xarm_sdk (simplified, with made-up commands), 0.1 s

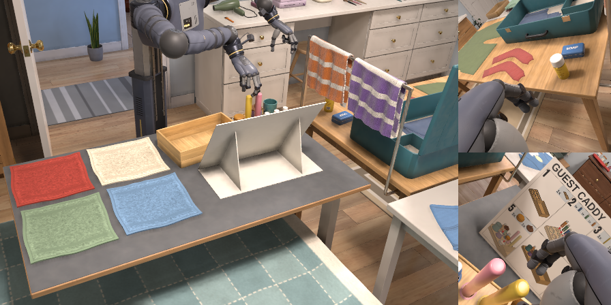R 479 -131 218, 3 -1 -100, 95 -31 3, 42, tips 15 18 125, 23 75 125, 6 75 125, -10 40 66, -22 39 59. L 399 351 217, 8 -16 -98, -98 -18 -5, 78, tips 15 0 124, 24 -93 126, 6 -93 125, -10 -40 66, -21 -39 59. Base. Camera 1239 -1654 1004, -41 74 -53, 87 50 3
right.set_servo_cartesian([479.1, -131.1, 217.6, 178.2, -0.1, 72.0])
right.set_gripper_position(375)
right.move_thumb(15.3, 17.9, 124.6)
right.move_index(23.5, 75.4, 125.3)
right.move_middle(6.3, 75.2, 125.3)
right.move_ring(-9.8, 40.0, 66.0)
right.move_little(-21.6, 39.4, 59.2)
left.set_servo_cartesian([399.1, 351.2, 217.3, -176.9, -10.0, -80.3])
left.set_gripper_position(688)
left.move_thumb(14.9, -0.4, 124.3)
left.move_index(24.1, -93.0, 125.6)
left.move_middle(6.3, -93.2, 125.3)
left.move_ring(-9.8, -40.0, 66.0)
left.move_little(-21.1, -38.6, 59.5)
base.move(0.0, 0.0, 0.0)

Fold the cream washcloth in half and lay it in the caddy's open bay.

right.set_servo_cartesian([474.3, -134.9, 229.5, 178.2, -0.1, 73.5])
right.set_gripper_position(379)
right.move_thumb(15.4, 17.3, 124.6)
right.move_index(23.5, 75.5, 125.3)
right.move_middle(6.3, 75.3, 125.3)
right.move_ring(-9.9, 39.9, 66.0)
right.move_little(-21.4, 39.4, 59.2)
left.set_servo_cartesian([399.0, 351.3, 217.5, -176.8, -9.9, -80.3])
left.set_gripper_position(689)
left.move_thumb(15.0, -0.5, 124.3)
left.move_index(24.1, -93.1, 125.6)
left.move_middle(6.2, -93.4, 125.3)
left.move_ring(-9.8, -39.9, 66.0)
left.move_little(-20.8, -38.6, 59.5)
base.move(0.0, -0.1, 0.0)
